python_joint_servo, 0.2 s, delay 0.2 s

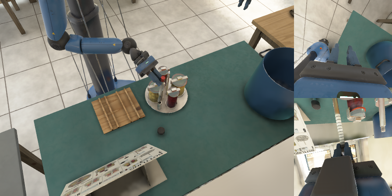R joints -32 -20 112 -51 -48 -120, 472 -122 240, 89 -12 -44, 13 99 0, 13. L joints 35 49 51 0 -100 -139, 590 567 307, 0 0 -100, 97 -25 0, 28. Torso joints 815. Base. Camera 765 -653 1013, -32 45 -83, 82 57 0
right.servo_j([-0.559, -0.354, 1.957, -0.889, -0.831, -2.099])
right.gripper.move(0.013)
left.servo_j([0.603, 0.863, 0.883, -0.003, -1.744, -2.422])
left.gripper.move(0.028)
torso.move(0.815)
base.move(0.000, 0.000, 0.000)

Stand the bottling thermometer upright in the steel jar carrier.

right.servo_j([-0.548, -0.364, 1.950, -0.906, -0.799, -2.088])
right.gripper.move(0.000)
left.servo_j([0.603, 0.862, 0.884, -0.003, -1.744, -2.422])
